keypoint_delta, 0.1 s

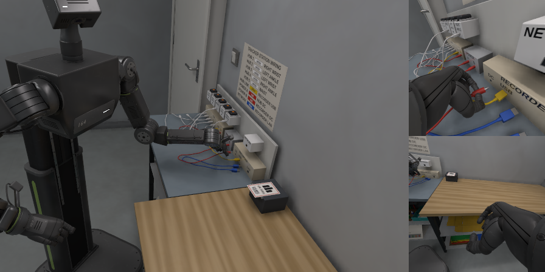R -323 663 581, 9 85 52, 99 0 -16, 14, tips 14 20 90, 14 58 91, 6 36 62, -8 34 55, -18 33 50. L 195 796 1241, 53 85 3, 6 -1 -100, 1, tips 15 -29 90, 16 -46 91, 6 -38 53, -9 -36 47, -19 -35 43. Base. Camera 843, 5 49 87, 100 -10 0

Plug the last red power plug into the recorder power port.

R500500500t500500500i500500500m500500499r500500499l500500500 L513531518499501532493501522t503483489i503516489m500500500r500500500l500500501 B500500500
